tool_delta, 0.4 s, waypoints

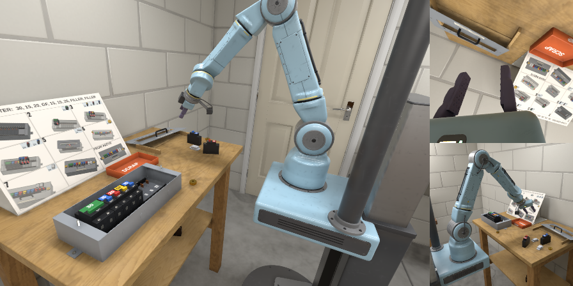R -128 229 878, -45 84 31, 7 38 -92, 50. Camera 1325, 2 37 93, 100 -6 0

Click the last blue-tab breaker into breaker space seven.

R541466531504535456500
